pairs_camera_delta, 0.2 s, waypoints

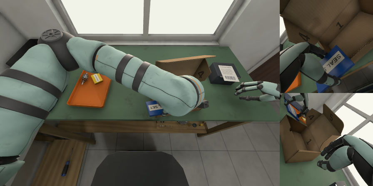R 387 8 393, -32 25 91, -70 -71 -6, 13, tips 13 27 104, 18 52 106, 3 52 105. L 84 53 411, 2 68 73, 17 72 -68, 66, tips 13 -2 105, 18 -81 107, 3 -80 105. Base. Head 0 45. Camera 1261, 0 -52 -85

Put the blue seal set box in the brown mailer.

R: position x=+0 y=+0 z=+0 rotation rx=+0.1 ry=-0.1 rz=+0.0 thumb thumb_x=+0 thumb_y=+0 thumb_z=+0 index index_x=+0 index_y=+0 index_z=+0 middle middle_x=+0 middle_y=+0 middle_z=+0 | L: position x=+40 y=-13 z=+11 rotation rx=+1.9 ry=+0.4 rz=+0.4 grip=-15 thumb thumb_x=+0 thumb_y=-8 thumb_z=+0 index index_x=+0 index_y=+2 index_z=+1 middle middle_x=+0 middle_y=+6 middle_z=+0 | base forward=+0 left=+0 turn_left=+0.0
